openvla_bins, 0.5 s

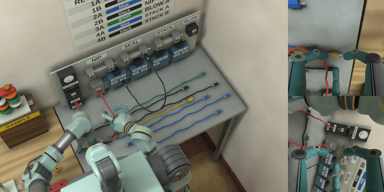R -152 77 1757, -61 -36 71, -2 -88 -47, 42, tips 0 -29 132, 25 14 132, -25 14 132. L -262 229 1860, 0 50 87, -54 73 -42, 42, tips 0 29 132, 25 -14 132, -25 -15 132. Base. Camera 1761, -1 -51 -86

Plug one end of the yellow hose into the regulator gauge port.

123 148 101 143 85 123 55 128 133 128 122 125 126 133 125 127 125 143 152 129 136 144 75 128 128 128 128 128 128 128 128 128 128 128 128
